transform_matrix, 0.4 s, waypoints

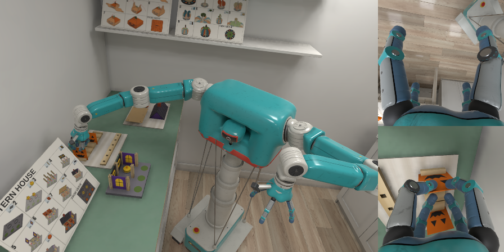R 605 -586 95, 15 -19 -97, -17 -97 16, 21, tips 0 -17 123, 19 0 123, 0 17 124, -18 0 123. L 385 327 265, 0 0 -100, 0 -100 0, 126, tips 0 73 123, 73 0 123, 0 -73 123, -73 0 123. Base. Camera 996 384 934, -66 -48 -58, -64 76 10
right matrix: 0.973 -0.173 0.151 0.605 -0.143 -0.971 -0.191 -0.586 0.179 0.165 -0.970 0.095; gripper: 0.021; thumb: 0.000 -0.017 0.123; index: 0.019 0.000 0.123; middle: 0.000 0.017 0.124; ring: -0.018 0.000 0.123
left matrix: 1.000 0.000 -0.001 0.385 0.000 -1.000 0.000 0.327 -0.001 0.000 -1.000 0.265; gripper: 0.126; thumb: 0.000 0.073 0.123; index: 0.073 0.000 0.123; middle: 0.000 -0.073 0.123; ring: -0.073 0.000 0.123
base: 0.000 0.000 0.000

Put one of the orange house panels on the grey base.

right matrix: 0.973 -0.173 0.151 0.605 -0.142 -0.971 -0.192 -0.586 0.180 0.166 -0.970 0.082; gripper: 0.006; thumb: 0.000 -0.010 0.123; index: 0.011 0.000 0.123; middle: 0.000 0.009 0.123; ring: -0.009 0.000 0.124
